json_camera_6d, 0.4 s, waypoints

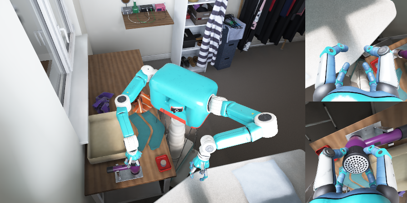R -117 366 1279, 0 67 74, -58 -60 55, 50, tips 0 -31 122, 31 0 122, 0 32 122, -32 0 122. L 239 397 1126, -17 87 46, -81 15 -57, 53, tips 0 33 123, 34 0 123, 0 -34 123, -33 0 123. Base. Camera 1382, 0 -67 -74
{"right": {"position": [-0.117, 0.366, 1.279], "rotation": [-0.814, 0.429, -0.392, -0.581, -0.601, 0.548], "gripper": 0.050, "thumb": [0.000, -0.031, 0.122], "index": [0.031, 0.000, 0.122], "middle": [0.000, 0.032, 0.122], "ring": [-0.032, 0.000, 0.122]}, "left": {"position": [0.239, 0.397, 1.126], "rotation": [0.561, 0.473, -0.679, -0.810, 0.146, -0.568], "gripper": 0.053, "thumb": [0.000, 0.033, 0.123], "index": [0.034, 0.000, 0.123], "middle": [0.000, -0.034, 0.123], "ring": [-0.033, 0.000, 0.123]}, "base": [0.000, 0.000, 0.000]}

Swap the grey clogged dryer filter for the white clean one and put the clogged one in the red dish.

{"right": {"position": [-0.117, 0.367, 1.279], "rotation": [-0.767, 0.476, -0.431, -0.642, -0.566, 0.517], "gripper": 0.054, "thumb": [0.000, -0.034, 0.122], "index": [0.034, 0.000, 0.123], "middle": [0.000, 0.034, 0.122], "ring": [-0.034, 0.000, 0.122]}, "left": {"position": [0.239, 0.398, 1.126], "rotation": [0.561, 0.473, -0.679, -0.810, 0.146, -0.568], "gripper": 0.054, "thumb": [0.000, 0.033, 0.123], "index": [0.033, 0.000, 0.123], "middle": [0.000, -0.034, 0.123], "ring": [-0.033, 0.000, 0.123]}, "base": [0.000, 0.000, 0.000]}
